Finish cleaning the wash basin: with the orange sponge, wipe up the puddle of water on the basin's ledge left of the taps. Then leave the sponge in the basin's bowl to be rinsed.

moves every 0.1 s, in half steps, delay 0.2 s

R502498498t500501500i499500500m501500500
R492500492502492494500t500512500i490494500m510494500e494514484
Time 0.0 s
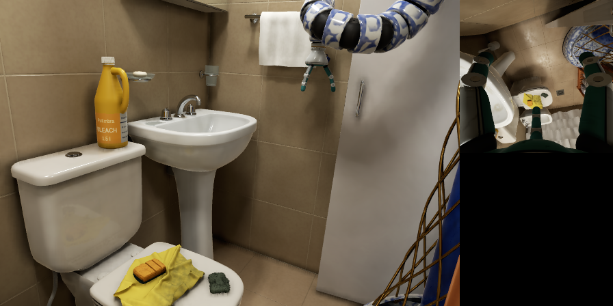C517 R590522588500600500528500404142t500418647i571541647m429541647e567460527

R480506482508478486500e488532456
R462512468514458476500t500510499i491495499m509495499e480540418
R450516456520444466500t500507499i491495499m509495499e480546380
R442518450524434460500t500506500i490495500m510495500e487548360
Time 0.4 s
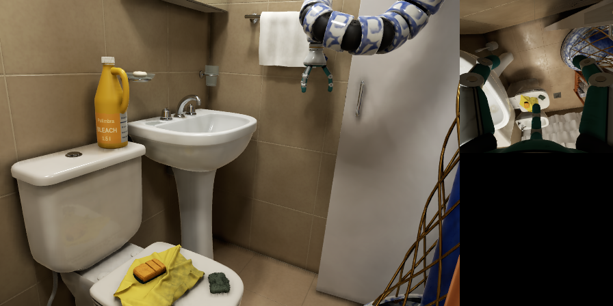C517 R588523587505600503535501406125t500429647i561535647m439535647e566462524

R440516450526430458500t500505500i490494500m510494500e499552354
R440514452528428458500t500506500i495497500m505497500
R440510454530428458500t500507500i496497500m504497500
R440508456530430460500t500508500
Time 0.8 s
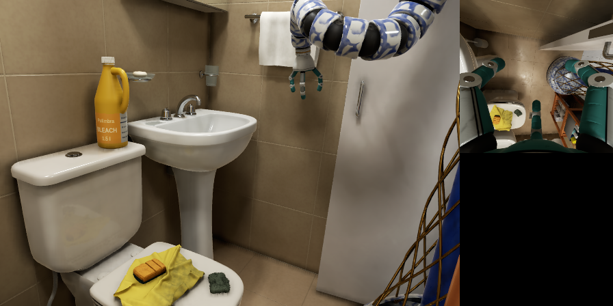C517 R578526579523595522568500426104t500437647i550529647m450529647e564470502

R444506454530430460500t500504501i488493500m512493500
R442504456532430460500t500502500i499500500m501500500
R440502454534430460500t500501500i496498500m503498500
R440504452536430460500i504503500m496503500
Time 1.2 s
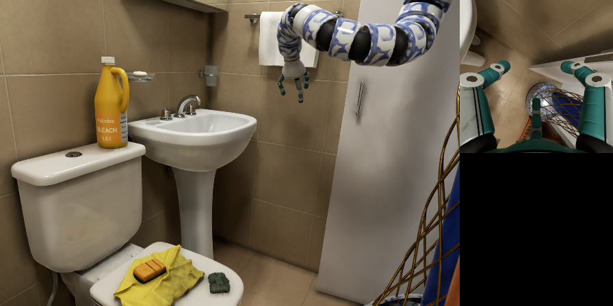C517 R568527573530582549591490460088t500444647i543525647m457525647e569479479

R440502452536430460500e582578418
R440504450536430460500e590586432
R440504450536432460500e594586446
R442506448538432460500i501500500m499500500e596576454
